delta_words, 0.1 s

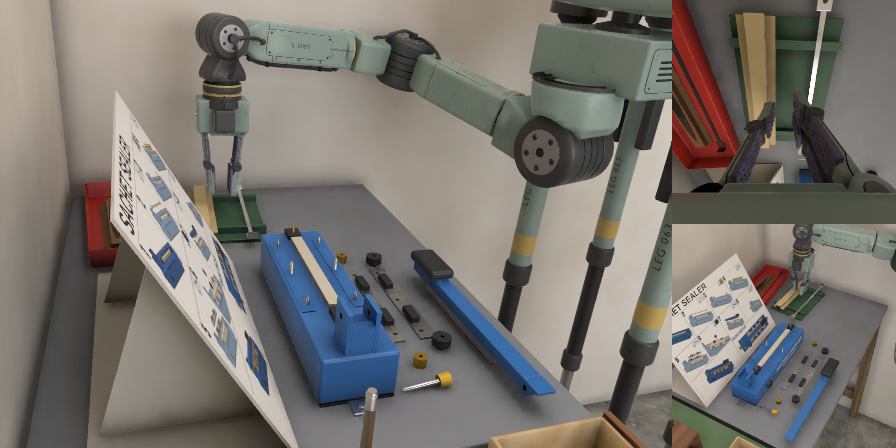R -173 370 1002, 0 100 -3, 96 1 27, 22. Base. Camera 1201, 3 40 92, 100 -7 0

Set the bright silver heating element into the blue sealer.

R right 23 down 8 away 36 tipaway 1 cw 2
